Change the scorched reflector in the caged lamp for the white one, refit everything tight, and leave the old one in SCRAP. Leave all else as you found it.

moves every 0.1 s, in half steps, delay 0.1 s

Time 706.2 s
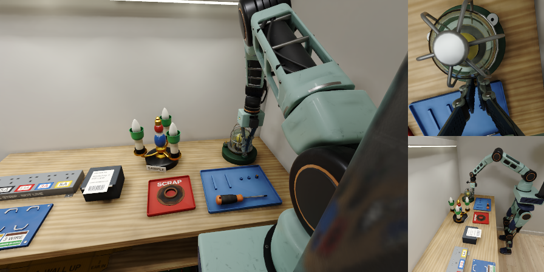C531 R549623433500600500599500517007e530497368

R501508502
R500506500
R500506500
R500506500
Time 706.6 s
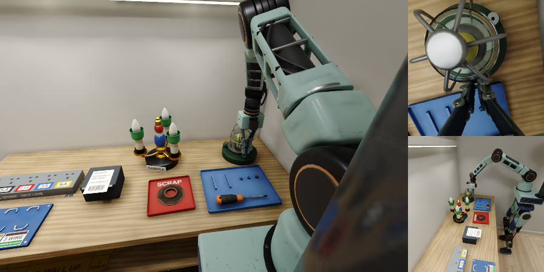C531 R549625433500600500599500517007e530498368

R501506502
R501504502
R500500500
hold
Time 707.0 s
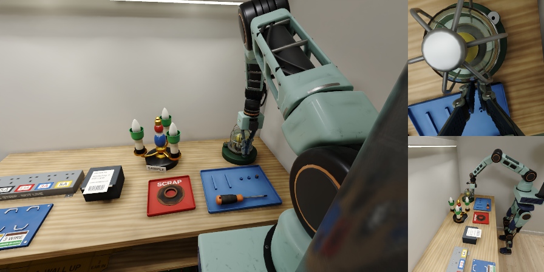C531 R549625433500600500599500517007e530499368

hold
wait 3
R501502502
R501504502498502501500
R501504502500514500500
